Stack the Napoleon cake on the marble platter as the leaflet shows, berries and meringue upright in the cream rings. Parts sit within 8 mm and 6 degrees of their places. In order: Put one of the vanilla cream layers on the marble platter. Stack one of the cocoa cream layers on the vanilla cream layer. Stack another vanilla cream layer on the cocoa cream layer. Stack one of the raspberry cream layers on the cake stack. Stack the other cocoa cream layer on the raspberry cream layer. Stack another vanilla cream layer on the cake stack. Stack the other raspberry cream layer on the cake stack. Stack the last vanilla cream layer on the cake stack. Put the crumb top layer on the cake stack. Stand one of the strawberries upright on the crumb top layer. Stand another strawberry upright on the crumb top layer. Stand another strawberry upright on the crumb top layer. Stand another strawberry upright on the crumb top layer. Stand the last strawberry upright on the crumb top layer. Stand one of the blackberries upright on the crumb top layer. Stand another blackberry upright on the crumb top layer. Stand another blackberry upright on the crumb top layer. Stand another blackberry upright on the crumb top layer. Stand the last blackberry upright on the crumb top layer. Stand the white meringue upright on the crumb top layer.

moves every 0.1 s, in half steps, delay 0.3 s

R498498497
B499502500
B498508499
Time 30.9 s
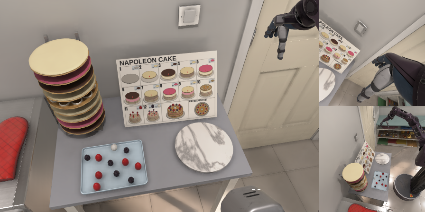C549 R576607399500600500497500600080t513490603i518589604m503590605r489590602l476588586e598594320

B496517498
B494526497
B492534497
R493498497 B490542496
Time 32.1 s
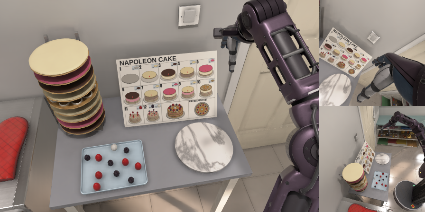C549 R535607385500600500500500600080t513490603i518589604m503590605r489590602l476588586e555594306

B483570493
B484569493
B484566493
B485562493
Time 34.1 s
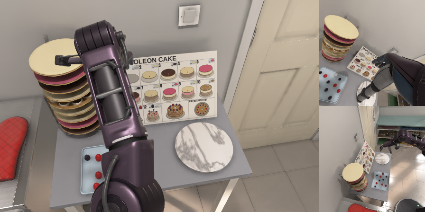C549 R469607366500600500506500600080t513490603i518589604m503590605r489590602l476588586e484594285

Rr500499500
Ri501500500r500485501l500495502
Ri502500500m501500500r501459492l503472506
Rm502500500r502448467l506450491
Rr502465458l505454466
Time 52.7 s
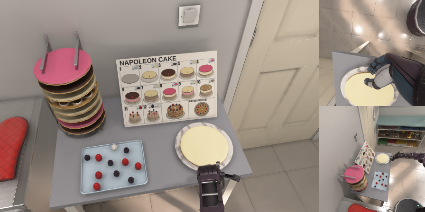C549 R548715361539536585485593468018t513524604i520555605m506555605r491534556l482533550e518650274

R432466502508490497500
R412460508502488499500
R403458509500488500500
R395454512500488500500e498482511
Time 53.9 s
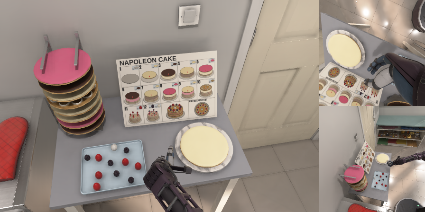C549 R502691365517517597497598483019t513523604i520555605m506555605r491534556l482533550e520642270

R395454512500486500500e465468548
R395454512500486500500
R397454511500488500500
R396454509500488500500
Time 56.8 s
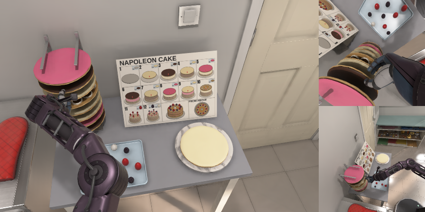C549 R416656399483514598502599487019t513523604i520555605m506555605r491534556l482533550e466627311

R497498509
hold
hold
Rt500505500i500496500m500494500
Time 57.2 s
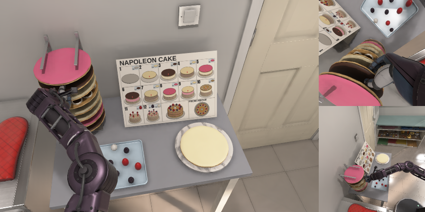C549 R415656404483514598502599486019t513523604i520555605m506555605r491534556l482533550e460629313

hold
Rt500505500i500496500m500494499
Rt500504500i500496500m500496499
Rt500504500i500496500m499499499
Rt499501500i499495500
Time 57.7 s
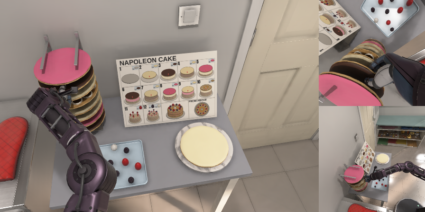C549 R415656405483514598502599487012t513527605i520552605m506551606r491534556l482533550e459629313

Rt500503499i499499500m499497499
Rt501508497i499497498m500494498r500500498l500500499
R498498497t501511496i499496498m500494498l501500498
R498498487503500501500r500500497
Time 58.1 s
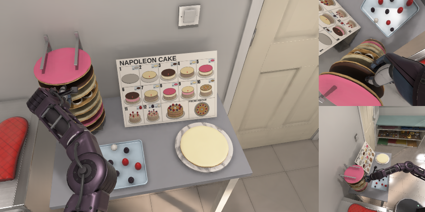C549 R415656405483514598502599487008t513529605i520549606m505550605r491534556l482533550e459629313

R501498473506500501500i499495498m500494498l501500498
R506494455508500502500r500500498l501500498
R510490443511500502500r500500498l500500498
R512478432516500502500r500500498l500500498
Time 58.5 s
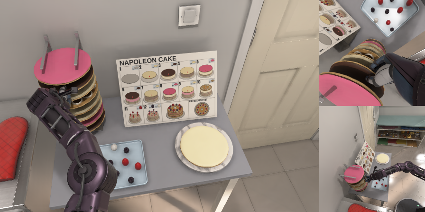C549 R415656404483513598502599487005t513531604i520549605m505549605r491534554l482533548e460629313

R512466425518500502500e562470473
R512458420519500504500i499496499r500500498l500501498
R511458418519500504500
R512466413517500503500
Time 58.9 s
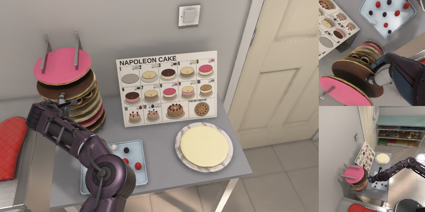C549 R417652391483503599501600497005t513531604i520548605m506548605r492534551l482533545e475624308

R515474403511502502500i500497499r500501498l500501499
R523486401
R531498405502504499500e541468461
R547516430502510499500e538466460
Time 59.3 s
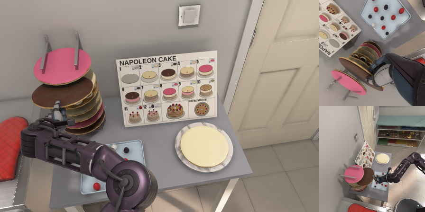C549 R419646376483492598499600508006t513529604i519548605m506548605r492534549l482534544e483621303

R566532458500516500500e538482463
R582548486500520500500e543510471
R592556501500522500500
R595560506500522500500
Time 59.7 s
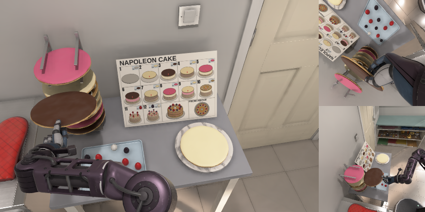C549 R426645358486489598499599511006t513529605i520548605m506548605r492534548l482535543e492616295

R595560506500522500500
R593558506502522499500
R593558506502524499500t499511496m499495498r500501499
R593558506502524499500
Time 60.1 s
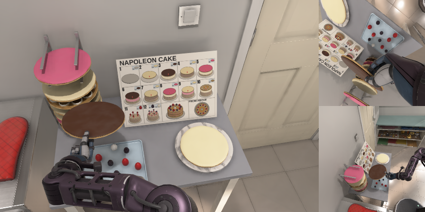C549 R445657357500490599500599510006t513529605i520548605m506548605r492534548l482535543e502621290

R595560506500524500500
R595558506500522500500
R594558507502522499500
R594558507502522499500
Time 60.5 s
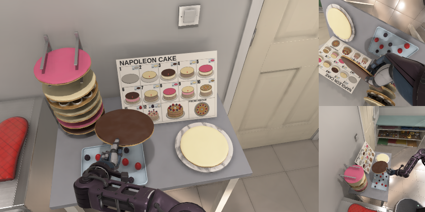C549 R466669358516490598502599510006t513529604i520548605m505548605r492535547l482535543e510630284

R595560506502520499500
R595558506502516499500
R595558506500514500500
R595558506500512500500
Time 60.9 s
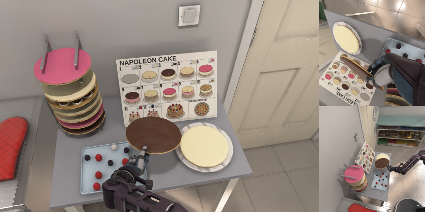C549 R486682360532490594503599510006t512529604i520548605m505548605r492535547l482535543e516639278

R595558506500510500500
R587554504502510499500
R577548504502508499500
R555534504
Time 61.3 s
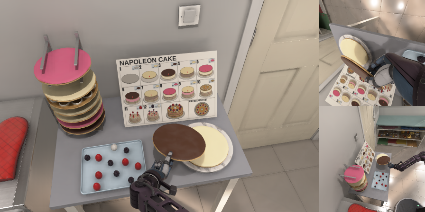C549 R507694361542490590504599509006t512529604i520548605m505548605r492535547l482535543e519645273

R536520503500504500500
R514506500
R502500499
hold
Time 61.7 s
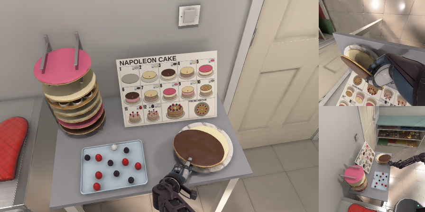C549 R524705362546489588505599509006t512529604i520548605m505548605r492535547l482535543e519649271

hold
R497496499
hold
hold
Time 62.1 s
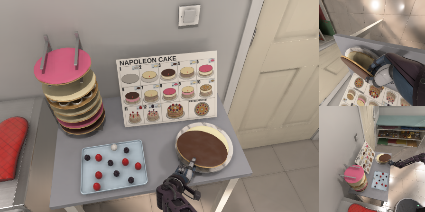C549 R526706362548490587505599509006t512529604i520548605m505548605r492535547l482535543e519650272

R497494499
hold
hold
hold
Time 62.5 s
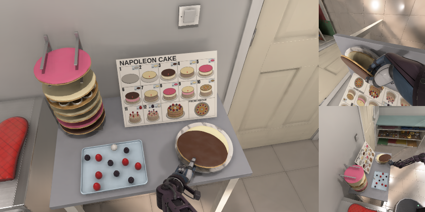C549 R526706362548490587505599509006t512529604i520548605m505548605r492535547l482535543e519650272

R499504498502496499500
R499510498502492499500
R499514498498492501500
R499516498493494504500
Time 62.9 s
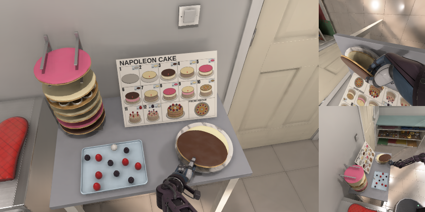C549 R526706362547490588505599509006t512529604i520548605m505548605r492535547l482535543e519650272

R499518498486496507500
R500520500478500510500
R498524501472500512500e493490514
R498526501468500514500e491492518
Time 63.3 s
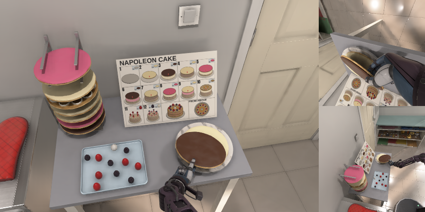C549 R526709362543494590502600506006t512529604i520548605m505548605r492535547l482535543e519650272

R500524500467500515500e491496518
R499522503468500517500e487494523
R499520503471500514500e487504523
R498516504474500512500t501507498i499495498m500493496r500501500e486504522
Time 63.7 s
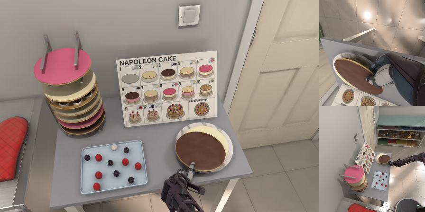C549 R526715363543513590495599488005t512531604i520549605m505549605r492535547l482535543e518648274

R497514499479500509500e489510517
R496506498487500506500t501505499i499495499m500494497e494504509
R498502497t500501499i500498499m499498499
Rt500499500i500501500m499501500r500499500
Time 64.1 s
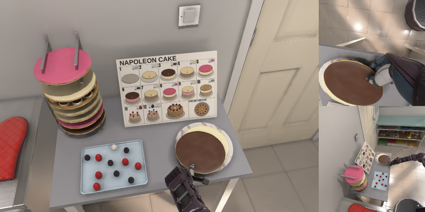C549 R526720363540535584485594468004t512533603i520550605m505550606r492536547l482535543e515649279

R499498498498500501500t500496500i500503500m499503500
Rt500495501i500504500m500504500
Rt500496500
Rt500499500
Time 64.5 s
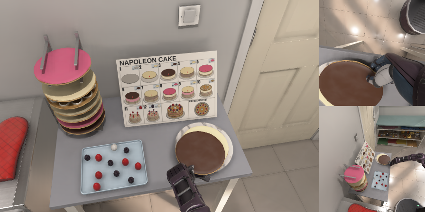C549 R526721363539541582482591463006t512532603i521551606m505551606r492536547l482535543e515649280

Rt500498500m500501499r500500502l500500501
R498498497t500497501i499500500r500499503l500498505
R492498488m500500499r500499506l500499503
R487498480t500498501
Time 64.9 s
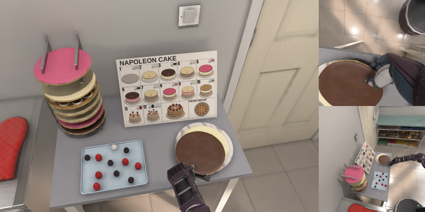C549 R526721363539542582482591462015t512528603i521555606m505555606r492535547l482535543e514649280

R483496475r500500504l500500501
R482490476500496500500
R484482484500492500500
R487478494500492500500t501499500r500500501l501499503
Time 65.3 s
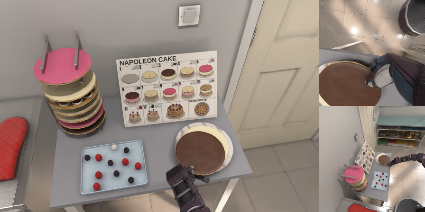C549 R525721361539542582482591462018t512525604i520555606m505555605r492534553l482534546e515649279

R495484511500494500500
R506492523
R513498530
R517498532
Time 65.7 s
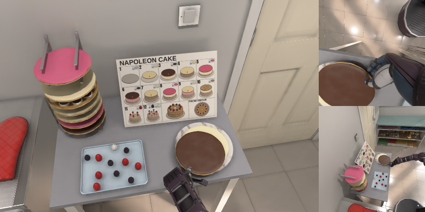C549 R522718359535542584483591461018t513524605i520555606m505555605r492534555l482533549e517647275

R514498529
R510498522
R505498511
hold
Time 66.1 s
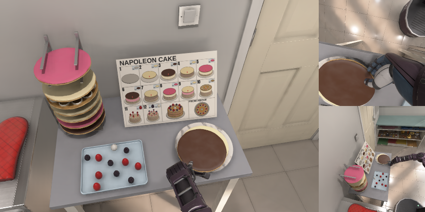C549 R524718364534542584484591461019t513524604i520555606m505555605r492534555l482532550e515648279

hold
Ri500499499
Ri500499500
R499500498
R501500497
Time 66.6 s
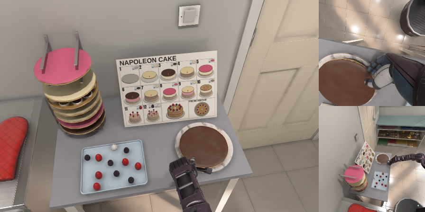C549 R526718367534542584484591461019t513524604i520555605m505555605r492534555l482532550e514648281

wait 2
Ri500501500
hold
R499498503
R502498506
R501498509i500499500
R502498511
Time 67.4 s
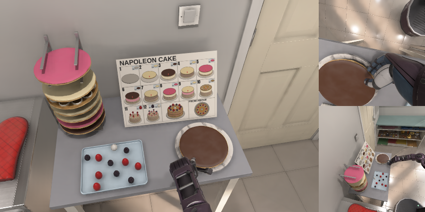C549 R526718367534542584484591461019t513524604i520555606m505555605r492534555l482532550e514649281

R501498509
R501498504
R497496495
R492492484502500499500i500500499
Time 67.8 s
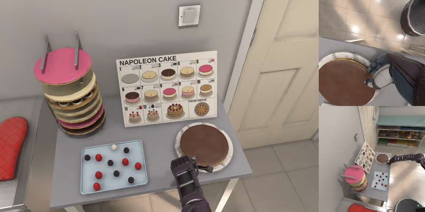C549 R527718369534542584484591461019t513524604i520555606m505555605r492534555l482532550e513649283

R488486479505502497500
R489482481510504493500e514480481
R490478485516508492500e514488478
R489472488524510489500i500500501e517494474
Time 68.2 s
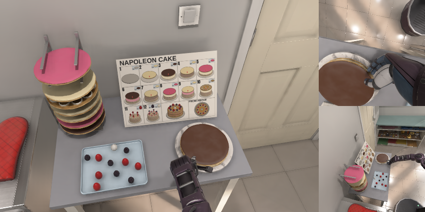C549 R526717367535540584484591463019t513524604i520555605m505555605r492534555l482532550e514648281

R488470489526512488500e514498474
R483470492522508490500
R466470496517502493500
R447470499509494496500
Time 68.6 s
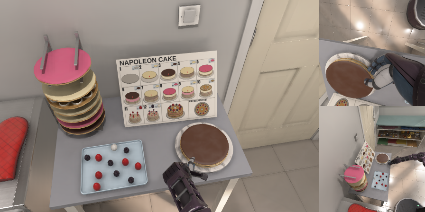C549 R525711365543525587489597477019t513524604i520555606m505555605r492534555l482532550e517646276

R426466504503488498500
R407460509500484500500
R400458509500482500500
R396456509500480500500
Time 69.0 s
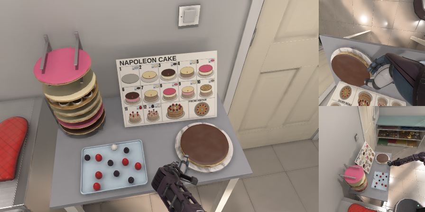C549 R517706365542517589493599485019t513524604i520555606m505555605r492534555l482532550e518646275

R396456509500480500500
R396456509500480500500e476476533
R395456508500482500500e471470536
R397456508500482500500
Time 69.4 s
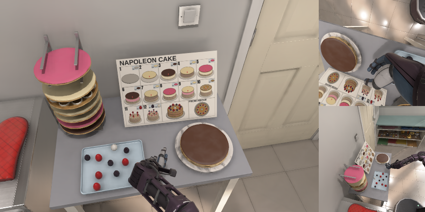C549 R497697367531517594495599484019t513524604i520555606m505555605r492534555l482532550e515643279

R397458508500482500500
R398458510500480500500
R396458509500480500500
R397456508500480500500
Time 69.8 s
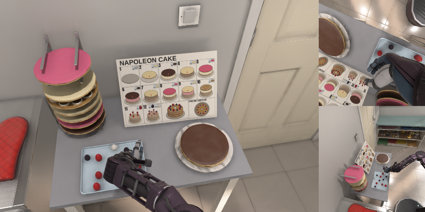C549 R475688369518517597497599483019t513524604i520555606m505555605r492534555l482532550e510637286

R397456508500480500500
R397456508500482500500
R396456509500482500500
R397456511502480499500e442472532
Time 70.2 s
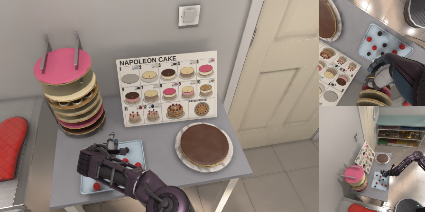C549 R454680372504517598500598483019t513524604i520555606m505555605r492534555l482532550e501633294

R402460522503482501500e436474531
R408464539503484501500
R423472558503488501500
R444482571504492499500
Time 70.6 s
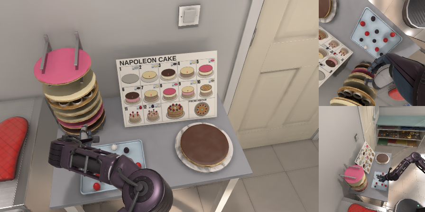C549 R432671374492517598502599483019t513524604i520555606m505555605r492534555l482532550e489627302

R467490565506496501500
R482496548
R493498526503498501500
R498500508
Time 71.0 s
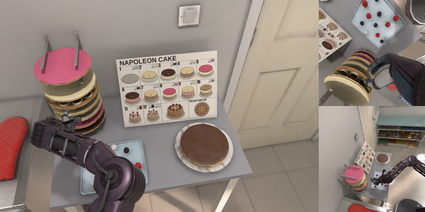C549 R418666387484515598503599485019t513524604i520555606m505555605r492534555l482532550e475626308

R500500500
hold
hold
R497498507
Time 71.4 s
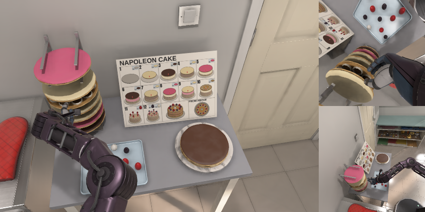C549 R417666392483514598503599487019t513524604i520555606m505555605r492534555l482532550e470628310

R495498518
R492500527
R491500533
R492498534
R491498530
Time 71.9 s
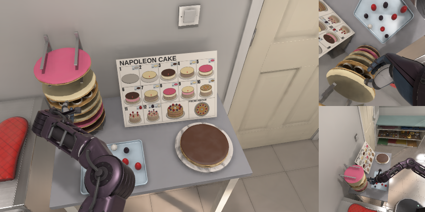C549 R417666395483514598503599486019t513524604i520555606m505555605r492534555l482532550e469628311

R492498524
R494498521
R495498511
hold
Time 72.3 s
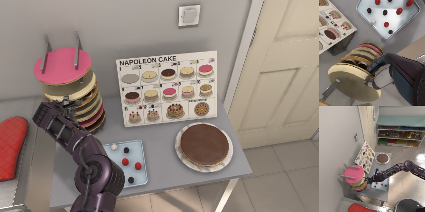C549 R415666402483514598503599486019t513524604i520555606m505555605r492534555l482532550e463631313

hold
Rt500505500i500494500m500495500
hold
Rt500505500i500493500m500495500
Rt500505500i500493499m500495500
